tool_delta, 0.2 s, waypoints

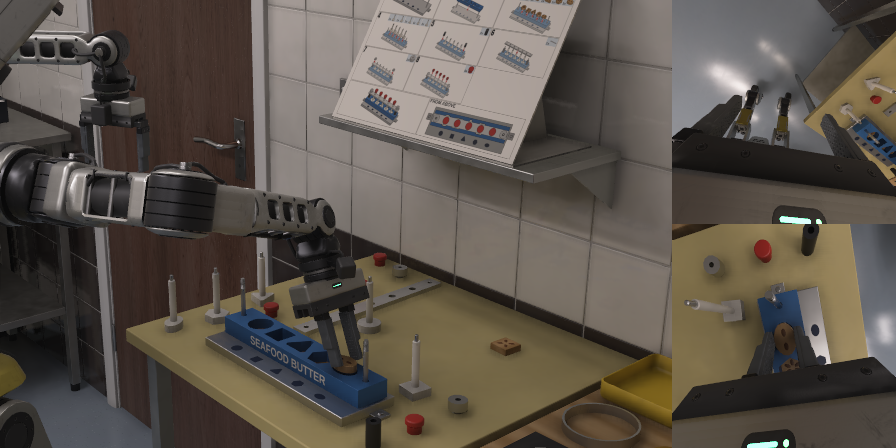R 16 688 1410, 25 92 -30, -77 0 -64, 28. L -405 509 1856, 0 100 0, 91 0 -42, 110. Base. Camera 757, 0 32 95, 100 0 0

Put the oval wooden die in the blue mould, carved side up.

R497500506500500500472
